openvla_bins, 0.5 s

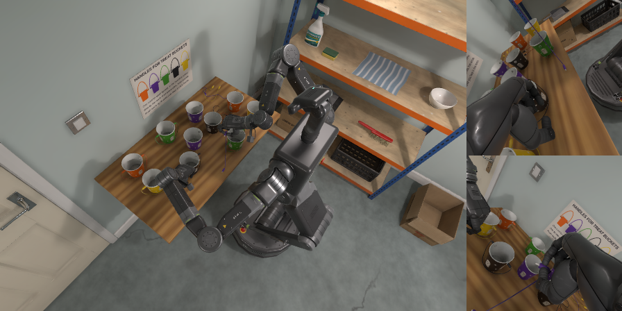R -41 -104 1265, -36 40 84, -89 -42 -18, 0, tips 18 36 106, 19 54 108, 6 45 62, -10 43 56, -22 42 51. L -216 124 1292, -2 54 84, -45 75 -49, 12, tips 17 -28 106, 17 -66 108, 7 -43 74, -10 -40 66, -21 -39 60. Base. Camera 2143, 7 -52 -85

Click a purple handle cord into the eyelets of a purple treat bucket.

128 128 128 128 128 128 1 128 128 128 128 128 128 128 128 128 128 128 128 128 128 128 128 128 128 128 128 128 31 128 128 128 128 128 128 128 128 128 128 128 128 128 128 128 128 128 128
